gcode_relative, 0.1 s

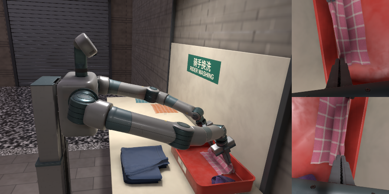R 888 -155 67, 47 12 -88, 88 1 47, 2. L 886 38 67, 47 -12 -88, -88 0 -47, 3. Base. Camera 168 -1086 775, 20 94 -29, 98 -20 4

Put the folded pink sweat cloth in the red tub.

T1 G91 G1 X-5.3 Y0.2 Z-4.8 A0.0 B0.0 C0.0 S4.4
T2 G91 G1 X-5.1 Y-0.1 Z-4.7 A0.0 B0.0 C0.0 S1.9
